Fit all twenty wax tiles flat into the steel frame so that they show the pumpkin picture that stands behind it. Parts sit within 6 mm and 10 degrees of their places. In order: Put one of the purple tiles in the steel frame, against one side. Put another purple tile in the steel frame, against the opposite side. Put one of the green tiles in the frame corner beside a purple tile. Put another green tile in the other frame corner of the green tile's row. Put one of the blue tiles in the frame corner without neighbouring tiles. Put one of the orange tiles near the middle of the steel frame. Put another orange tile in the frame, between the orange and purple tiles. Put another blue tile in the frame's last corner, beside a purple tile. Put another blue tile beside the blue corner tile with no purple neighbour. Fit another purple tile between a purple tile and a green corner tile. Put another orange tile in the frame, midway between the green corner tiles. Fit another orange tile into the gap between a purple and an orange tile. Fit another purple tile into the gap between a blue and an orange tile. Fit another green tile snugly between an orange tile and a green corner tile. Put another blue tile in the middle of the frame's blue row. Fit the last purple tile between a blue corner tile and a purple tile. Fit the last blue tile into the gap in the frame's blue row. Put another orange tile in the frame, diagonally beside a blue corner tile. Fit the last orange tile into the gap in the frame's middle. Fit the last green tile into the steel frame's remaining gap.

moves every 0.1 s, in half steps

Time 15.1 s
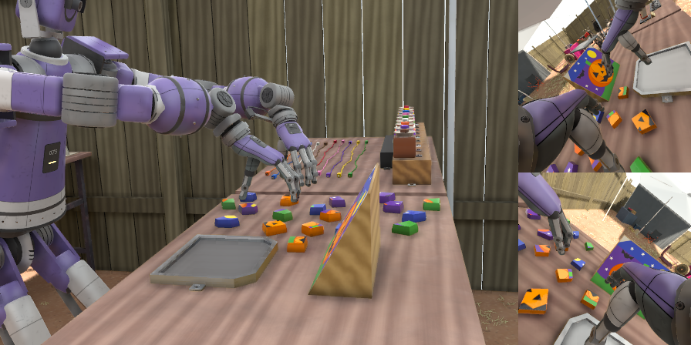C511 R501574546500600500598500478096t515488623i521606624m504606625r487607622e424514497 L516574590500600500460500592096t515512623i521394624m504394625r487393622e455525663

B530542511
B529541511
B530542511
B529540511
B528539511
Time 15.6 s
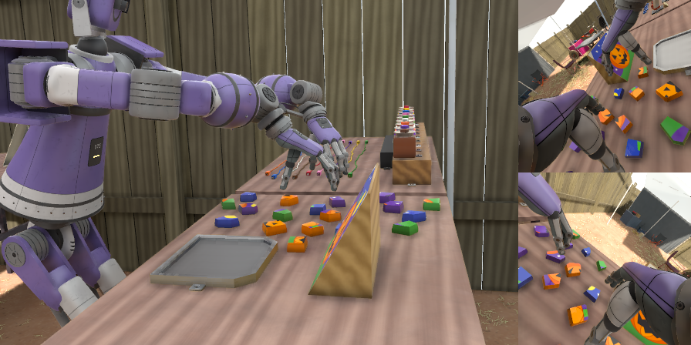C511 R524574566500600500598500482096t515488623i521606624m504606625r487607622e450514514 L538574611500600500456500590096t515512623i521394624m504394625r487393622e474525681

B528539510
B526537510
B526536510
B524533509
B523531508
